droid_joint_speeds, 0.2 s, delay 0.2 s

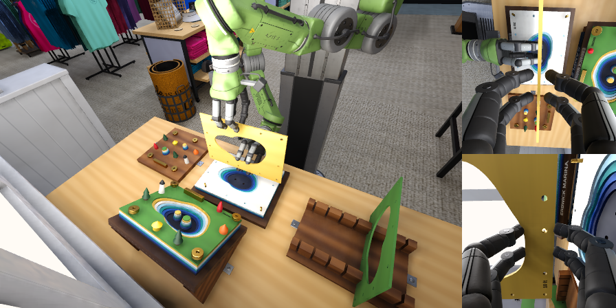R joints -44 -12 -3 89 59 50 100, 505 -14 117, 100 7 1, 1 -1 -100, 35, tips 18 -26 146, 18 26 145, -18 26 145, -18 -26 146. L joints -28 9 84 20 119 149 -29, 511 -33 284, 0 0 -100, 100 6 0, 14, tips 18 15 146, 18 -15 146, -18 -15 146, -18 15 147. Torso joints 824. Base. Camera 873 235 622, -55 -44 -71, -54 83 -10

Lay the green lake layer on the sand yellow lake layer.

[0.00, 0.00, 0.00, 0.00, 0.00, 0.00, 0.00, 0.84, 0.000, 0.000, 0.000, 0.000, 0.000, 0.000, 0.000, 0.000, 0.000, 0.000, 0.000, 0.000, 0.04, 0.12, 0.20, -0.25, -0.15, 0.18, -0.14, 0.88, 0.000, 0.000, 0.000, 0.000, 0.000, 0.000, 0.000, 0.000, 0.000, 0.000, 0.000, 0.000, 0.000, 0.000, 0.000, 0.00]
